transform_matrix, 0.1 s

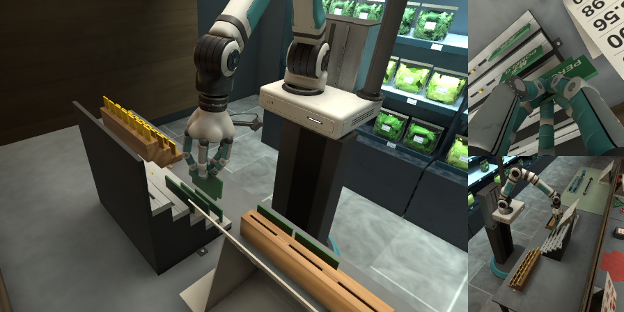R 582 126 222, 12 1 -99, 99 0 12, 14, tips 0 -9 146, 10 -3 147, 9 15 146, -9 15 147, -10 -3 148. Base. Camera 925 573 627, -58 -61 -55, -74 68 3
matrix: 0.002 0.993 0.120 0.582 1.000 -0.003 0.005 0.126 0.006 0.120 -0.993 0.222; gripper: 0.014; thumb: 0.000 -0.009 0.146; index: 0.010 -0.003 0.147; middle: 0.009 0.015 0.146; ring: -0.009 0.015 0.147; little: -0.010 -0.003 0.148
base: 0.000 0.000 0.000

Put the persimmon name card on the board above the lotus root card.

matrix: 0.003 0.994 0.112 0.616 1.000 -0.003 -0.002 0.095 -0.002 0.112 -0.994 0.234; gripper: 0.000; thumb: 0.000 -0.005 0.145; index: 0.005 0.000 0.144; middle: 0.008 0.011 0.145; ring: -0.007 0.010 0.144; little: -0.005 0.000 0.145
